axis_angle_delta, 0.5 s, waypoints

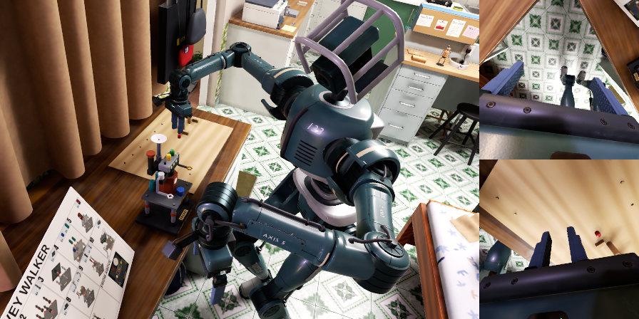R 374 -419 153, 1 0 -100, 39 -92 0, 27. L 496 310 292, 0 0 -100, 0 -100 0, 110. Base. Camera 672 685 930, -37 -69 -62, -92 37 15

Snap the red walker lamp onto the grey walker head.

right position: -4.6 -12.9 -10.4; rotation: -0.73 0.40 0.55 0.6
left position: 0.0 0.0 0.0
base: 0.0 0.0 0.0
